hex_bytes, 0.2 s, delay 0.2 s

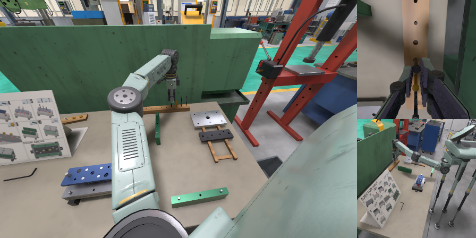R -42 417 641, 0 100 0, -11 0 99, 11. Base. Camera 504, 0 67 74, 100 0 0

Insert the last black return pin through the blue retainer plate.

7FF801742800800800F02800800800
